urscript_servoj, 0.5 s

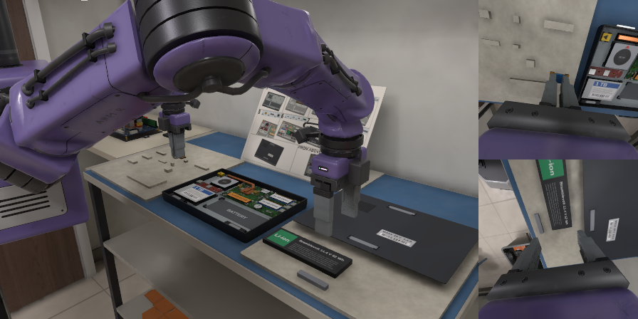R joints 137 51 30 101 93 79 -99, 507 -318 117, 1 0 -100, 96 27 1, 72. L joints 79 68 100 122 -57 -113 -76, 425 265 89, 0 0 -100, 22 -98 0, 12. Torso joints 698. Base. Camera 94 -742 445, 44 83 -35, 87 -48 -4
servoj([2.3995, 0.8939, 0.5216, 1.7617, 1.6304, 1.3799, -1.7217]) # right
rq_move(59) # right
servoj([1.3768, 1.1851, 1.7421, 2.1328, -0.9956, -1.9757, -1.3335]) # left
rq_move(223) # left
set_torso([0.698])
set_base([0.000, 0.000, 0.0000])

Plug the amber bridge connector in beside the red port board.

servoj([2.3965, 0.8939, 0.5219, 1.7622, 1.6304, 1.3765, -1.7194]) # right
servoj([1.4023, 0.7354, 1.6719, 1.9125, -1.0528, -1.9684, -1.0707]) # left
rq_move(255) # left
set_torso([0.699])
set_base([0.000, 0.000, -0.0003])
